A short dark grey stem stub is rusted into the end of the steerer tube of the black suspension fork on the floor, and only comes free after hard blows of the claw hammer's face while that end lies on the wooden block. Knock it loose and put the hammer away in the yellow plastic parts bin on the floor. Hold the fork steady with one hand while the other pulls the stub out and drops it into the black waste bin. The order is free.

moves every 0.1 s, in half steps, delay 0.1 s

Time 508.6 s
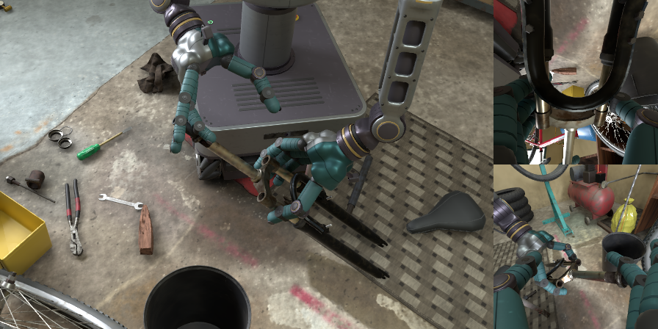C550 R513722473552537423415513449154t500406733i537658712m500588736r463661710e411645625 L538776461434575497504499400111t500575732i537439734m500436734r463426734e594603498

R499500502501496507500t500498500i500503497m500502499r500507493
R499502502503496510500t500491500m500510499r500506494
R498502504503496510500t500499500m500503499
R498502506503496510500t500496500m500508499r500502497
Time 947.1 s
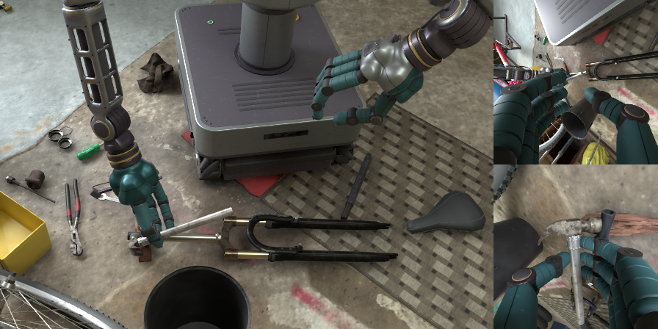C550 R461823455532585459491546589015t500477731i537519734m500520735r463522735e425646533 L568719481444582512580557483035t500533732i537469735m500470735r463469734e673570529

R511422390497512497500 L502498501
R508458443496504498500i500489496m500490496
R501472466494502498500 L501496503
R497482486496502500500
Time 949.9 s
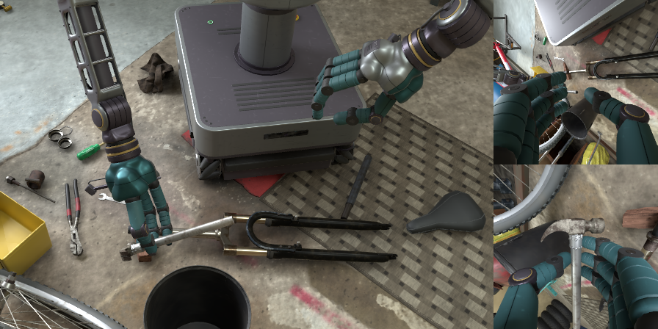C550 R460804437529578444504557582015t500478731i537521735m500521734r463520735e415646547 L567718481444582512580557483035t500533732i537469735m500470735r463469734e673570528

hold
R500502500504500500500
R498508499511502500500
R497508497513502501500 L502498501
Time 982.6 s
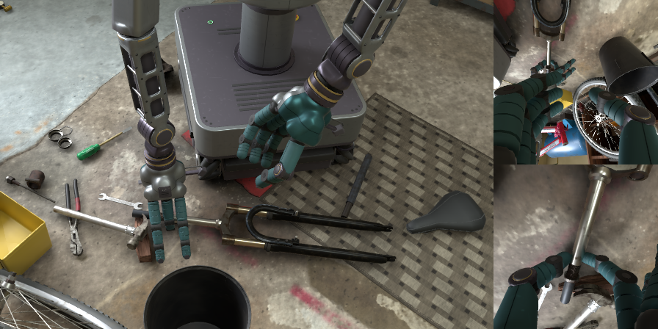C550 R466842483506599489518488402019t500476732i537659711m500524734r463658712e455646512 L527750461452586482517489402056t500543732i537460735m500459735r463459735e592567490

Ri500490507m500471488r500490507
Ri500489507r500489507
Ri500489507r500489507
Ri500489507r500489507
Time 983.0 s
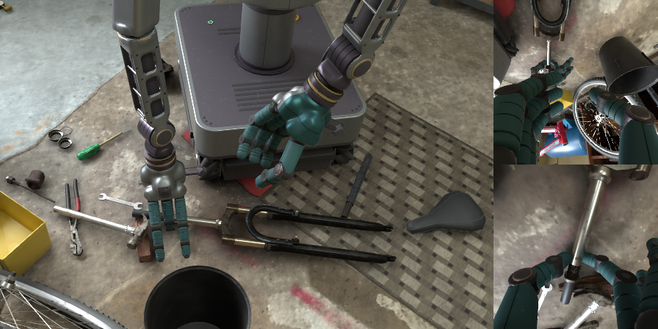C550 R466842483506599489517488402018t500477731i537646720m500523734r463646721e455646512 L527750461452586482517489402056t500543732i537460735m500459735r463459735e592567490

Ri500489506r500489506
Ri500489506r500489506
R499492502i500490505r500492504
Ri500491504r500492504
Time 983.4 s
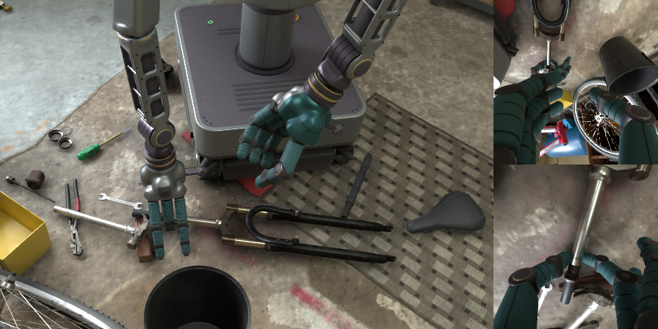C550 R466842483506599489517488402018t500477731i537633728m500523734r463633728e455646512 L527750461452586482517489402056t500543732i537460735m500459735r463459735e592567490

hold
hold
R499488502
R500484504499500502500
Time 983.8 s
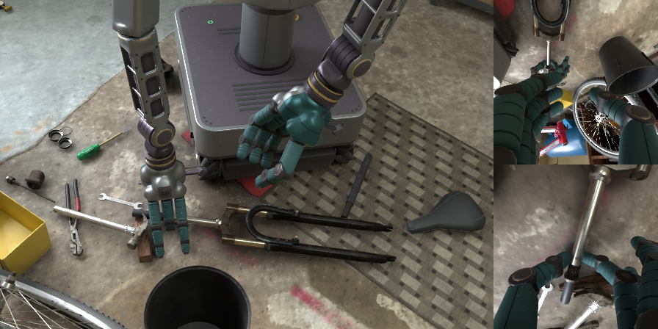C550 R466842483506599489517488402018t500477731i537625732m500523734r463625732e455646512 L527750461452586482517489402056t500543732i537460735m500459735r463459735e592567490

R501476507
R503468510
R500464506502500501500
R500454504
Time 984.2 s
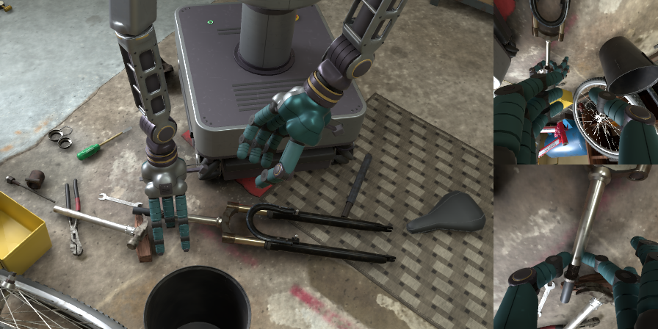C550 R466840485505599489517488402019t500476732i537624732m500523734r463625732e452644510 L527750461452586482517489402056t500543732i537460735m500459735r463459735e592567490

R500456500503498499500
R500462500
R500478500
hold
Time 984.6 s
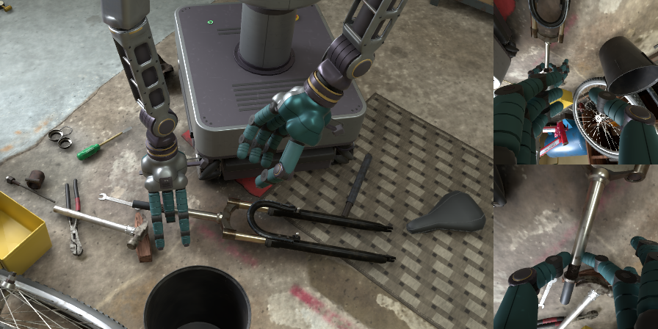C550 R466834485505599490517489402019t500476732i537624732m500523735r463625732e449637506 L527750461452586482517489402056t500543732i537460735m500459735r463459735e592567490

hold
R502466496501498498500
R504442491502496496500
R504422480503494497500
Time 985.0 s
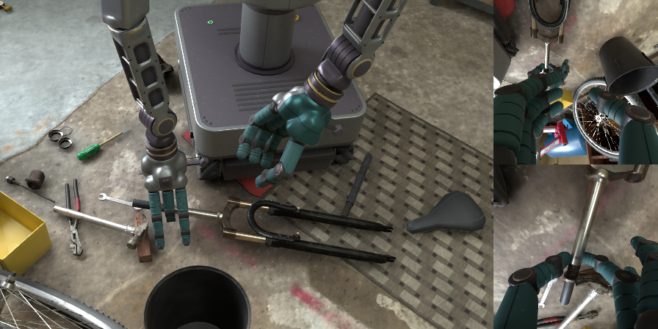C550 R466833486505599491517490402019t500476732i537624732m500523735r463625732e448636505 L527750461452586482517489402056t500543732i537460735m500459735r463459735e592567490

R504422476506494496500
R505422466505492498500
R506422464505492498500
R511422463506492496500
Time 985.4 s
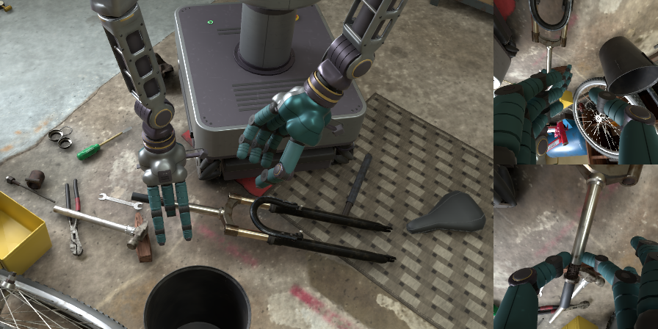C550 R467819481507599493520491402019t500476732i537624732m500523735r463625732e446622496 L527750461452586482517489402056t500543732i537460735m500459735r463459735e592567490

R511424463506490496500
R511424463505490498500
R513424462505492498500
R518424462505492498500
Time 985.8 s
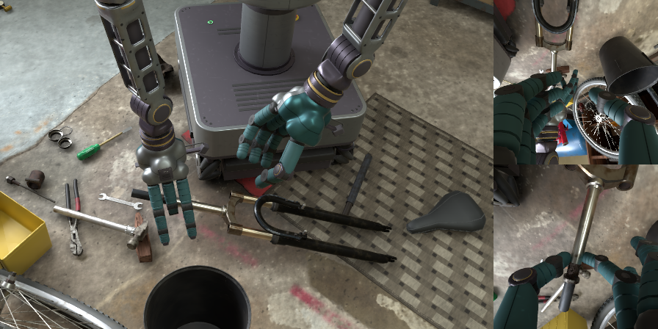C550 R469806473509599496525494403019t500476732i537624732m500523735r463625732e449609487 L527750461452586482517489402056t500543732i537460735m500459735r463459735e592567490

R518424462505490498500
R521424465505490498500
R521424463505492498500
R523426466505492498500
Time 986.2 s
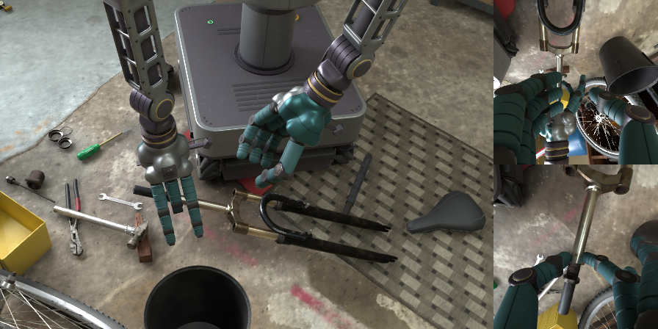C550 R473792466511599499529496405019t500476732i537624732m500523735r463625732e456595480 L527750461452586482517489402056t500543732i537460735m500459735r463459735e592567490

R523426464505492498500
R524426467505492498500e556440475
R526424468505492498500e559442477
R529424471505492498500e558442480
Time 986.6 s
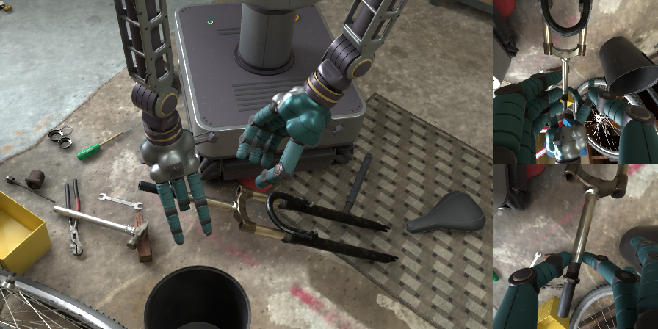C550 R478780459512599502533498406019t500476732i537624732m500523735r463625732e464583475 L527750461452586482517489402056t500543732i537460735m500459735r463459735e592567490

R530426474505492498500e552444484
R531430478505492498500e548450487
R527436483505494498500e545456490
R522448489e535468493
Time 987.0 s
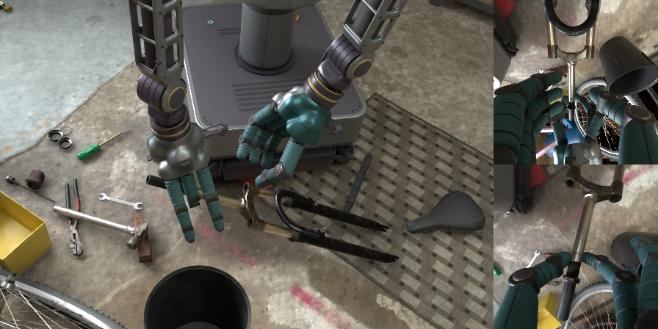C550 R484767453513599505537500407019t500476732i537624732m500524735r463625732e473571472 L527750461452586482517489402056t500543732i537460735m500459735r463459735e592567490

R515460491503496499500e523476496
R508476497e516492498
R503482499e509496499
Re504500500
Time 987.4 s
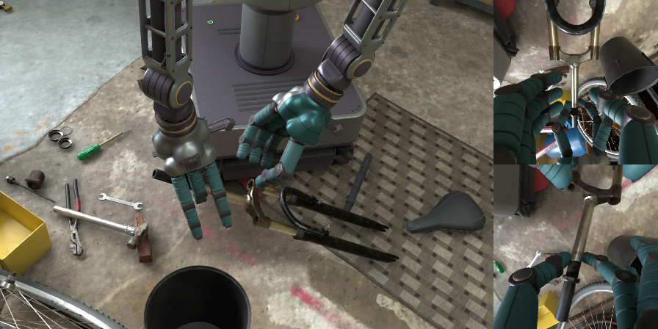C550 R488761452513599507538502408019t500476732i537624732m500524735r463625732e478566471 L527750461452586482517489402056t500543732i537460735m500459735r463459735e591567490

hold
hold
L486512498i500501500m500501500
L470532494t500497499i500503499m500503499r500502499
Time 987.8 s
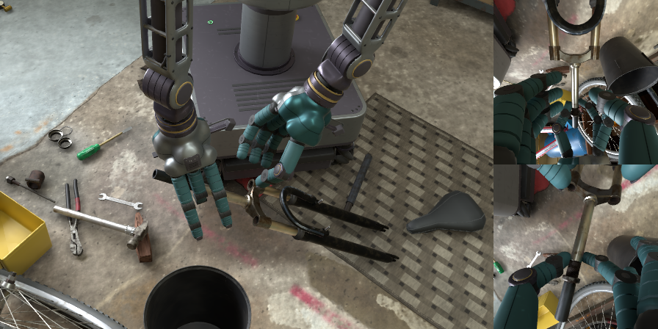C550 R488761451513599508538502408019t500476732i537624732m500524735r463625732e479566471 L527750461452586482517489402056t500543732i537460735m500459735r463459735e591567490

R500488500 L452556491t500498500i500503500m500503500r500502500
L445564486t500498500i500502500m500502500
L443570487t500494499i500503500m500503500r500503500
L448566485t500500501i500501500m500501500r500501500
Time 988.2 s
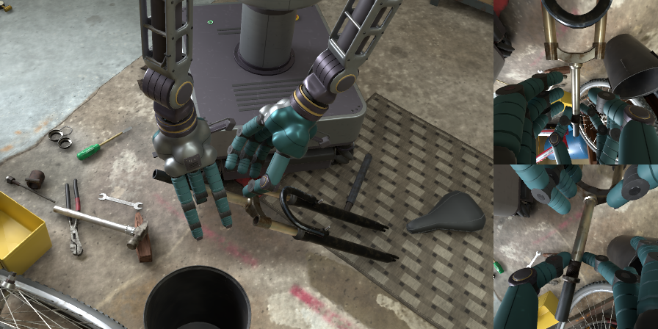C550 R488761451513599507538502408019t500476732i537624732m500524735r463625732e479566471 L518761459452586483517490402051t500542731i537462735m500462735r463461734e589579491

L458560487t500496499i500502499m500503499r500502499
L468550489t500501501i500499500m500499500r500501500
L475538492e486558518
L483528493r500500501
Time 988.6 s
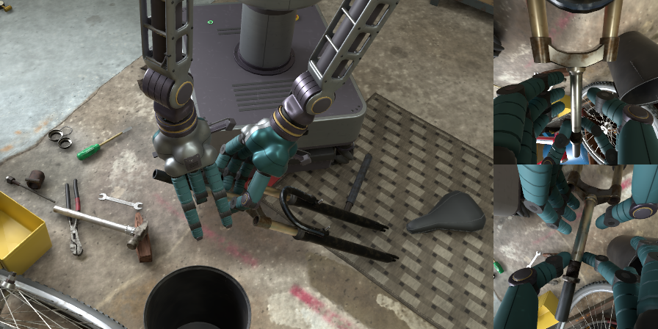C550 R488761451513599507538502408019t500476732i537624732m500524735r463625732e479566471 L509774456452586484516490402047t500539731i537464734m500464734r463463734e587595495

L492514494
hold
hold
Rm500470486r500499500 Lt500497500i500503500m500503500r500503500
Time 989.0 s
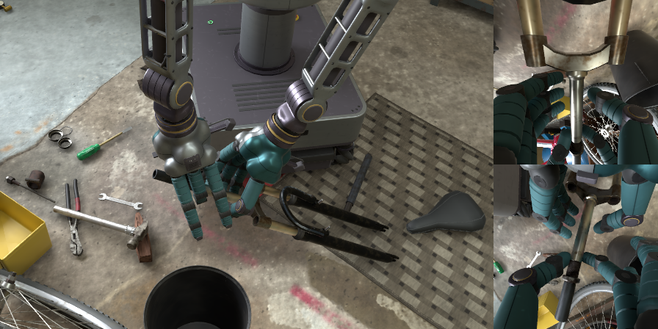C550 R488761451513599508538502408019t500476732i537624732m500524735r463625732e479566471 L507778455452586483517490402049t500540732i537463734m500463734r463462735e586601497

Lt500495500i500505500m500505500r500506500
Lt500495500
Lt500495500i500505500m500505500r500506500
Lt500495500i500505500m500505500r500506500
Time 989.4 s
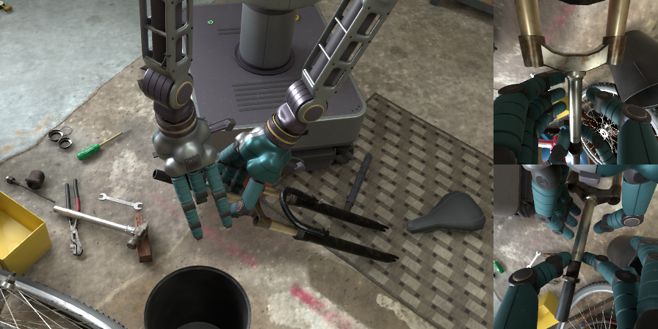C550 R488761451513599508538502408019t500476732i537624732m500523735r463624732e479566471 L507778455452586482517490402042t500536732i537467734m500466734r463467735e586601497

Lt500495500i500505500m500505500r500506500
Lt500495500i500505500m500505500r500506500
Lt500495500i500505500m500505500r500506500
Lt500495500i500505500m500505500r500506500
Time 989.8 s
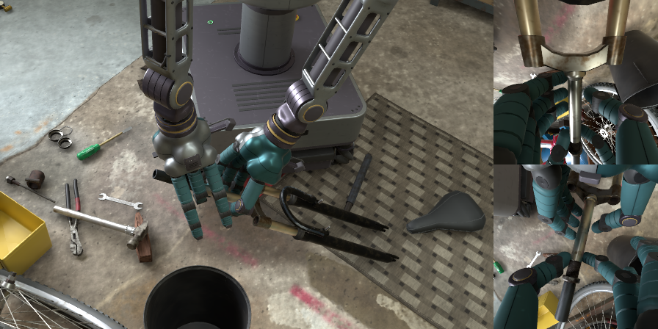C550 R488761451513599508538502408019t500476732i537624732m500523735r463624732e479566471 L507778455452586482517489402031t500531732i537472734m500472734r463474735e586601497

Lt500495500i500505500m500505500r500506500
Lt500495500i500505500m500505500r500506500
Lt500495500i500505500m500505500r500506500
Lt500495500i500505500m500505500r500506500
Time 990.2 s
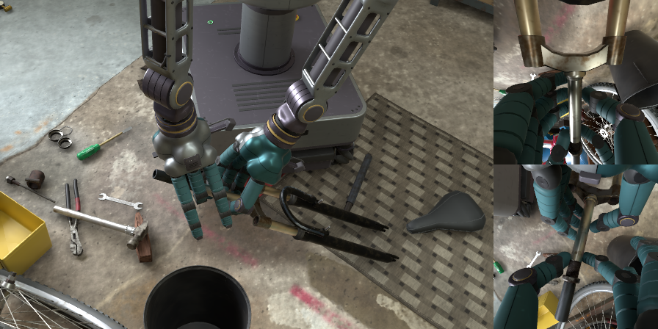C550 R488761451513599508538502408019t500476732i537624732m500523735r463624732e479566471 L507778455452586482517489402019t500525732i537478734m500478734r463481735e586601497

Lt500495500i500505500m500505500r500506500
Lt500495500i500505500m500505500r500506500
Lt500495500i500505500m500505500r500505500
Lt500495500i500505500m500505500
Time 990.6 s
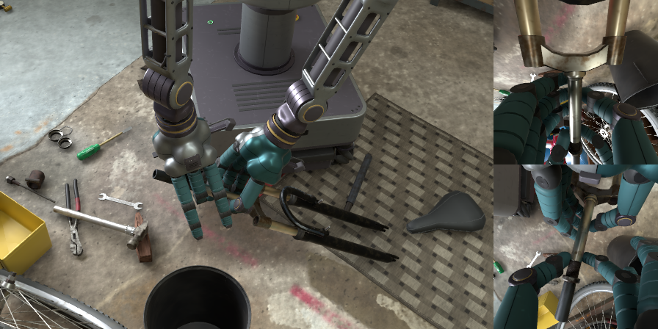C550 R488761451513599508538502408019t500476732i537624732m500523735r463624732e479566471 L507778455452586482517489402008t500520732i537484735m500484735r463488735e586601497

Lt500495500i500505500m500505500
Lt500495500i500505500m500505500
Lt500499500i500501500m500501500r500502500
Lt500494497i500502498m500502498r500505498
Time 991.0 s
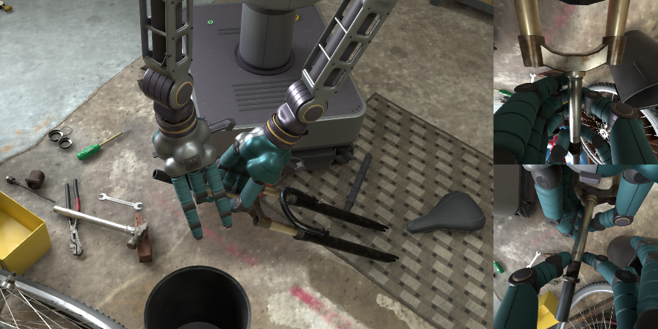C550 R488761451513599508538502408019t500476732i537624732m500523735r463624732e479566471 L507778455452586482517489402000t500515732i537489735m500489735r463491735e586601497

Lt500493496m500503498
Lt500487494i500505498m500506497r500507497
Lt500484492i500507497m500509496r500508496
Lt500484492
L501490507t500484492r500507497
L503488508m500509497
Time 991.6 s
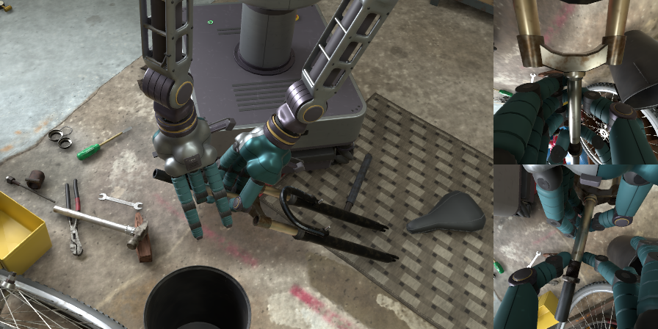C550 R488760452514599508538502408019t500476732i537624732m500523735r463624732e479566471 L507778455452586482517489402000t500512730i537493733m500489734r463496733e585601497

L506486507
L506484507
R499492497500498500500 L506484507
R496492498 L506484507
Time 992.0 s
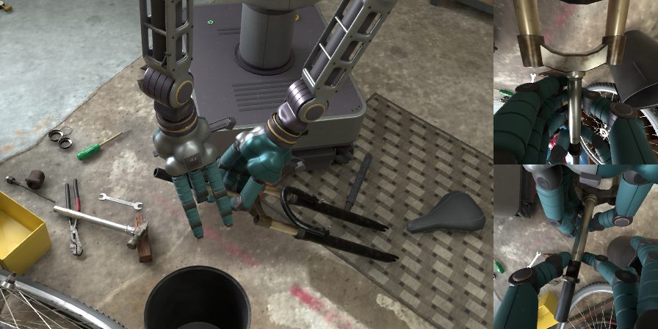C550 R488760452514599508538502408018t500476732i537624732m500523735r463624732e479565471 L507778455452586482517489402000t500512731i537493733m500489734r463496733e585600496

hold
hold
hold
R500486500500500500500
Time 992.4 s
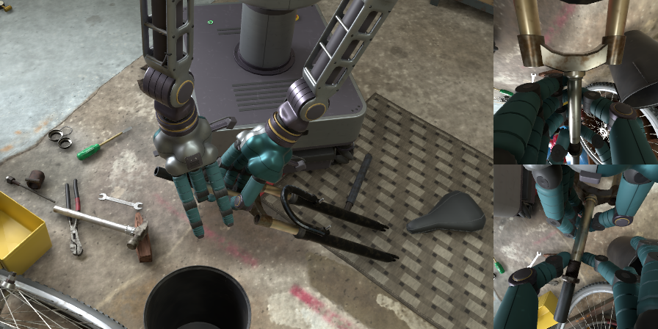C550 R489760452514599508538502408018t500476732i537624732m500522734r463624732e479565471 L507777455452586482517489402000t500513731i537493733m500489734r463495733e585599496

hold
Lr500506498
hold
Lr500505498
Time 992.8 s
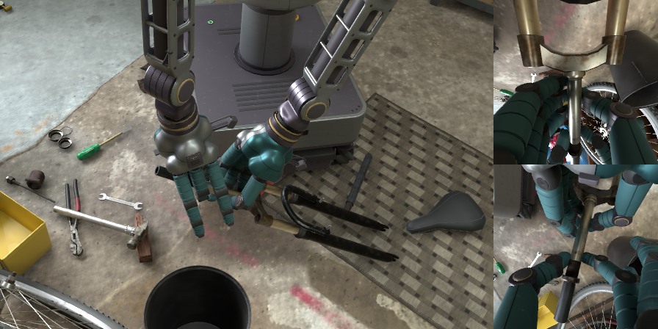C550 R489759452514599508538502408018t500476732i537624732m500523734r463624732e479564471 L508777455452586482517489402000t500512730i537493733m500489734r463496733e585599496

hold
R500486500500500500500
hold
Lt500485492m500508496
Lt500486493
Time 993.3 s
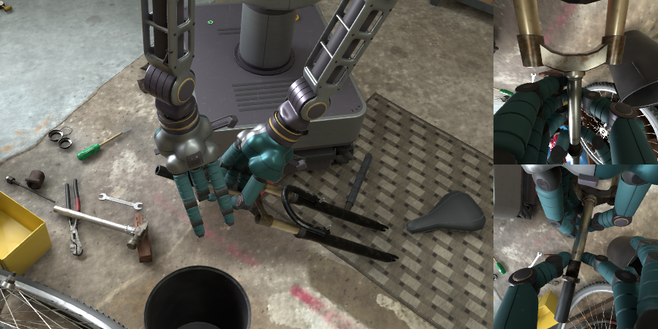C550 R489758452514599508538502407018t500476732i537624732m500523734r463624732e479564471 L508776455452586482517489402000t500512730i537493733m500489734r463496733e585599496

R500486500500500500500
Lt500487493m500507497
hold
Lt500488493
L500494504m500507497
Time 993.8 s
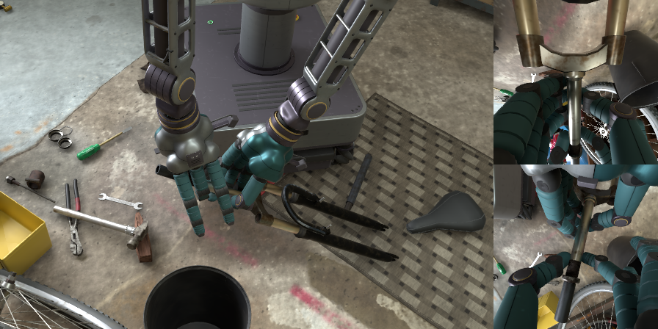C550 R489758452514599508537502407018t500476732i537624732m500522734r463624732e479563471 L508776455452586482517489402000t500512730i537493732m500488734r463497733e585598496

R499500502t500515494m500476490
Rt500506498m500491497 Lt500487493m500508497
R499496502t500499500m500501500
Rt500499500m500501500
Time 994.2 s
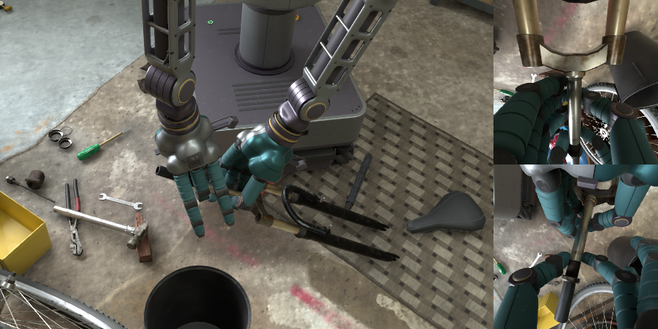C550 R489759452514599508537503407019t500475732i537624732m500523735r463624732e479564471 L508777455452586483517490402000t500512729i537493732m500489733r463497733e586599496

Rt500499500m500502500 Lt500486493m500509497
Rt500499499m500502499
Rt500495499i500505498m500505499r500505498
Rt500489499i500520489m500510500r500521489 Lt500485494
Rt500483499i500522488m500513501r500527485 Lm500510497
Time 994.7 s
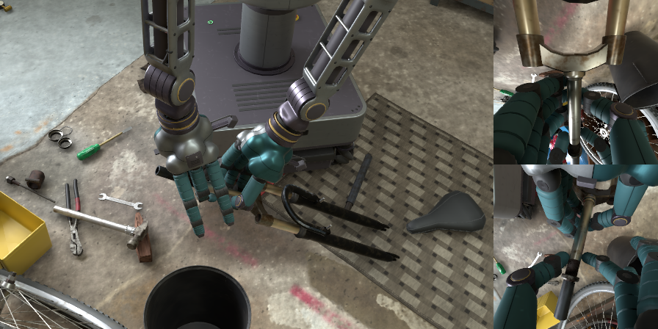C550 R489758452514599508538502407027t500471732i537625732m500526734r463624732e479564471 L508777455452586483517490402000t500512729i537493732m500489733r463497733e585599496

Rt500487499i500522487r500529481
Rt500494500i500518488m500505500r500520485
Ri500516488r500513489
Rt500502501i500512490r500507494 Lr500506497
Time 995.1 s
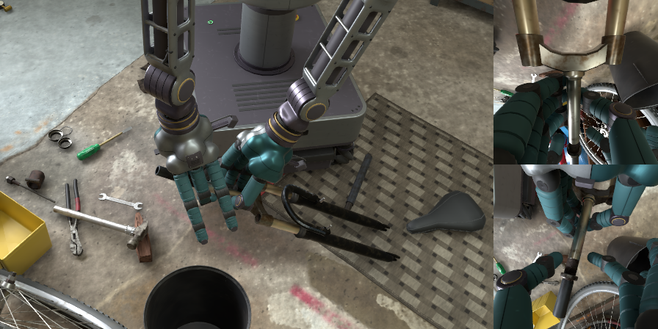C550 R489758452514599508538502407053t500457731i537651717m500538735r463656713e479564471 L508778455452586482517489402000t500511730i537493733m500488734r463496733e585599496

Ri500508494r500504497 Li500506498
Rt500501500
Rr500501499 Lt500485493
hold
hold
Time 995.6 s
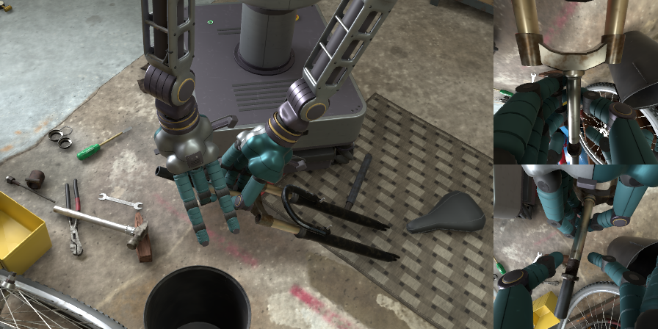C550 R489758452514599508538503407052t500459732i537664707m500538735r463663707e479564471 L508777455452586482517489402000t500511730i537492733m500488734r463495734e585599496

hold
hold
R501498503500498500500
R501498503500496500500
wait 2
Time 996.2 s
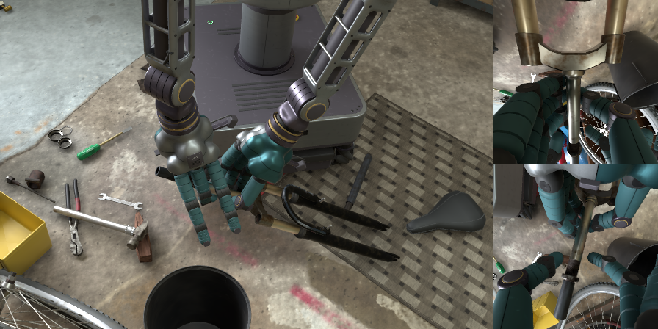C550 R489759452514599509539503408052t500459732i537664707m500538735r463664706e479564471 L508777455452586482517489402000t500511730i537492733m500488734r463495734e585599496

R484490498491506505500m500499500
R467482497485512511500t500501500
R459468500481516516500
R462458502481518516500
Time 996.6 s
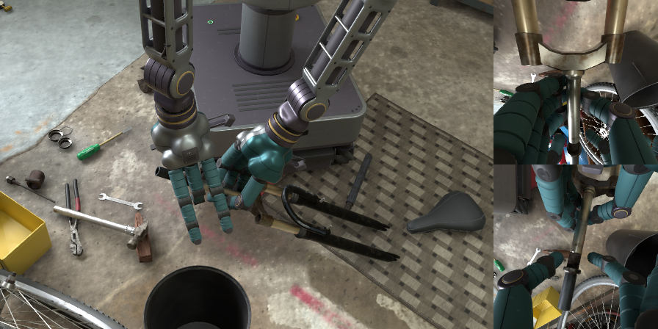C550 R485757451509600502534498406051t500459732i537664707m500538735r463664706e477562471 L508777455452586482517489402000t500511730i537492733m500488734r463495734e585599496

R466454503481518516500
R464456503481516514500
R473462502485512511500
R478470502487510510500
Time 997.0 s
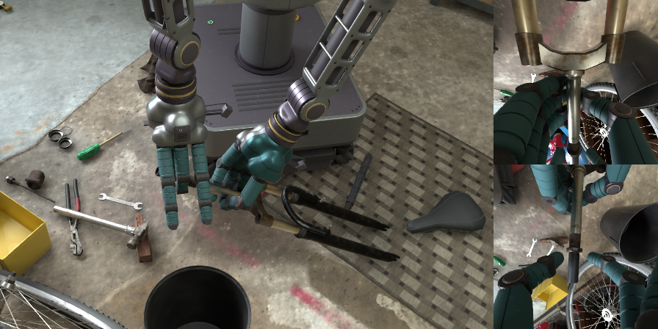C550 R477749451498599487523488403050t500459732i537664707m500538735r463664706e468553472 L508777455452586482517489402000t500511730i537492733m500488734r463495734e585599496

R488482502
R495492502498502504500
Li500507497
R501496503
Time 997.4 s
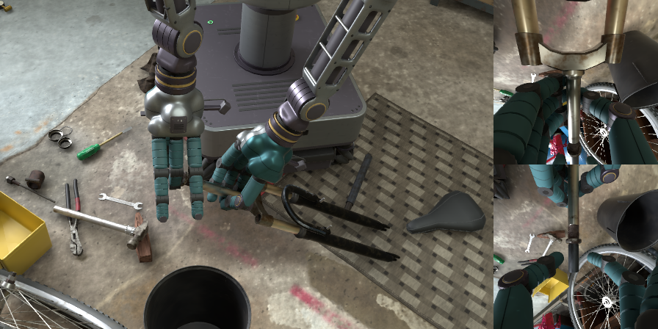C550 R474746451494598483520485403050t500459732i537664707m500538735r463664706e465550473 L508777455452586482517489402000t500511730i537492733m500488734r463495734e585599496

hold
hold
hold
R504496502
hold
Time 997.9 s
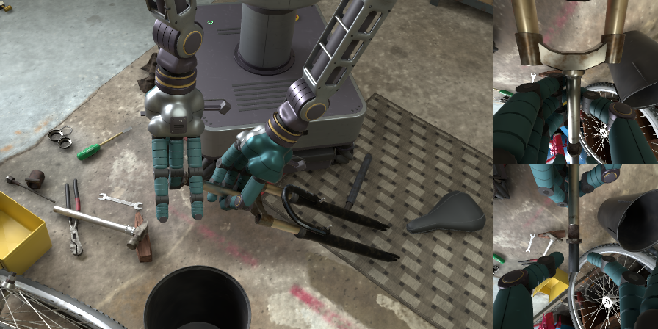C550 R474746451494598483520485403050t500459732i537664707m500538735r463664706e466550473 L508777455452586482517489402000t500511730i537492733m500488734r463495734e585599496

hold
hold
R506506507t500503500m500497500
R513514510t500503499i500499501m500496499r500499501
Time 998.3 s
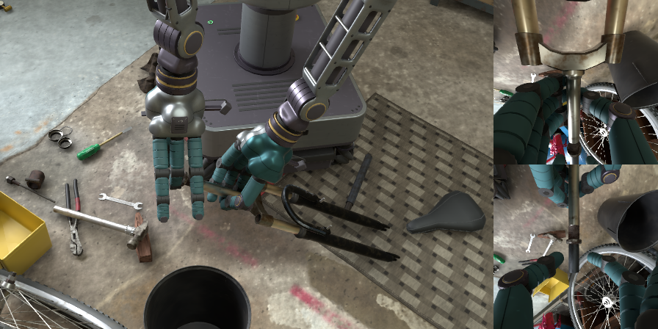C550 R474746451493598483520485403050t500459732i537664707m500538735r463664706e467550473 L508777455452586482517489402000t500511730i537492733m500488734r463495734e585599496

R511516509t500509498i500496504m500487497r500494506
R506510502t500504500i500500499m500497500r500501500
Rt500504499i500499501m500494498r500498502
Rt500499501i500503497m500504502r500502498
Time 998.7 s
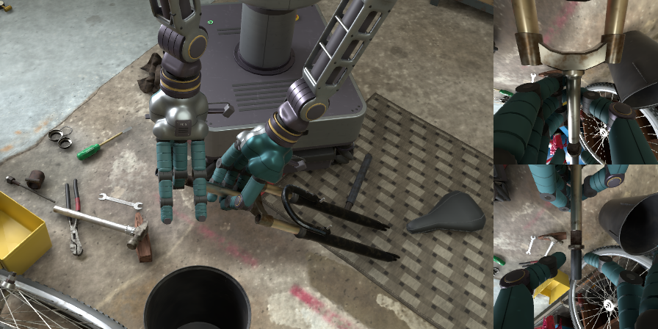C550 R476750452493598484520485403035t500465731i537661710m500529733r463662709e468553472 L508777455452586482517489402000t500511730i537492733m500488734r463495734e585599496

Rt500499501i500506494r500502497
Rt500503501i500504496m500499502r500504496
Rm500496500
Rt500505500m500495500
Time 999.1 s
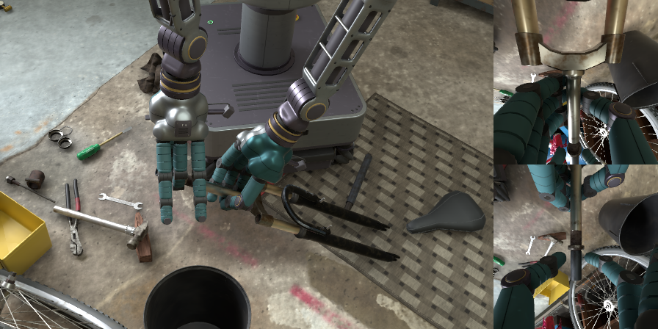C550 R476750452493598483520485403038t500465732i537660711m500532735r463659711e468553472 L508777455452586482517489402000t500511730i537492733m500488734r463495734e585599496

Rt500505500m500495500
Rt500505500m500495500
Rt500505500m500495500
Rt500505500m500495500
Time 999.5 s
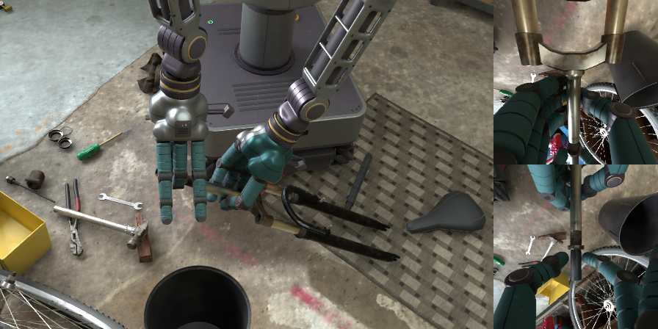C550 R476750452494598483520485403026t500471732i537659711m500525735r463659711e468553472 L508777455452586482517489402000t500511730i537492733m500488734r463495734e585599496

Rt500505500m500499500
Rt500502499m500495498
Rt500509496i500501499m500484493r500501499
Rt500515494i500496504m500473489r500496503
Rt500518493i500491507m500471488r500491507
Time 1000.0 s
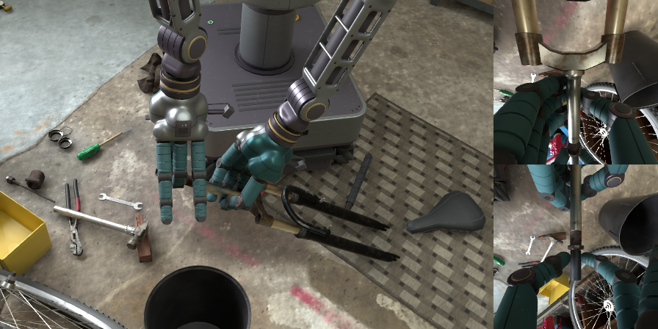C550 R476750452494598483520485403019t500475731i537658712m500522734r463658712e467553472 L508777455452586482517489402000t500511730i537492733m500488734r463495734e585599496

Ri500490508r500491507
Rt500518493i500490507r500494504
Ri500490507r500497502
Rr500498501
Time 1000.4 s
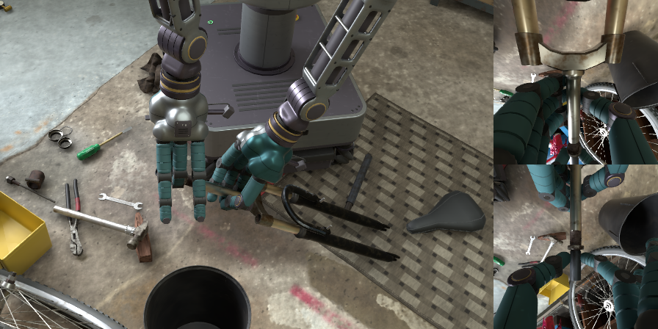C550 R476750452494598483520485403018t500475731i537646721m500521734r463643724e468554472 L508777455452586482517489402000t500511730i537492733m500488734r463495734e585599496

Ri500492505
hold
hold
R499494502i500496502
hold
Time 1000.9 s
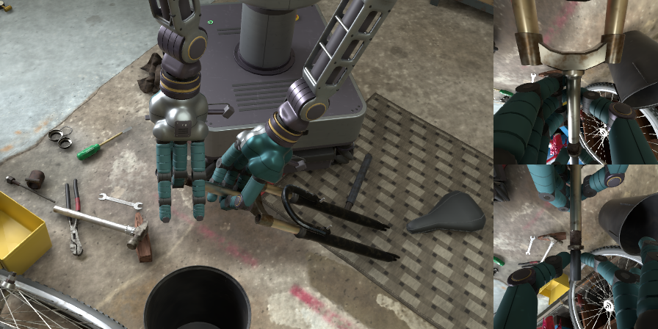C550 R476750452494598483520485403018t500475731i537636728m500521734r463637728e467554472 L508777455452586482517489402000t500511730i537492733m500488734r463495734e585599496

Ri500496502
Ri500496502
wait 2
R497494501i500497501
R495494502
R493492501
R493490501i500496501
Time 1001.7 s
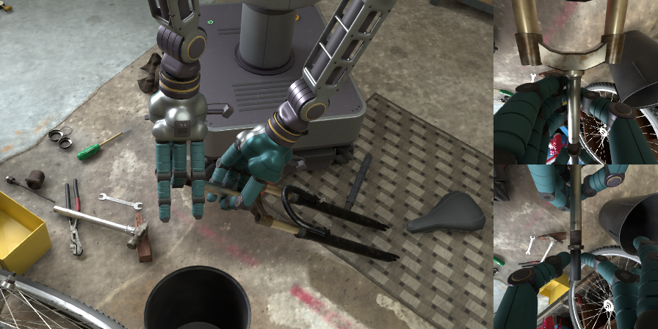C550 R476750452494598483520485403018t500475731i537629730m500521734r463637728e467553473 L507777455452586482517489402000t500511730i537492733m500488734r463495734e585599496

R491490501
R489490500i500496501
R487490501
R487490501
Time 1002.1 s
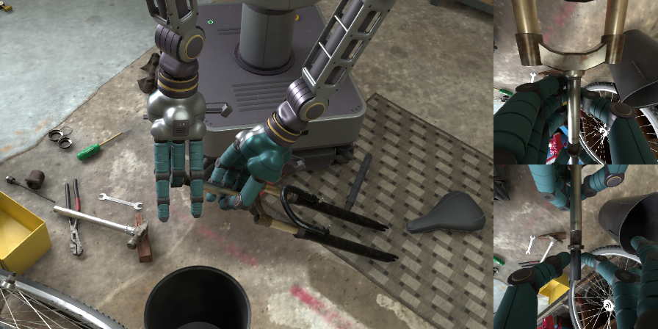C550 R475749452494598483520485403018t500475731i537625732m500521734r463636728e466553473 L507777455452586482517489402000t500511730i537492733m500488734r463495734e585599496

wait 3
R489490500
R487490501
R487488501
R485488500
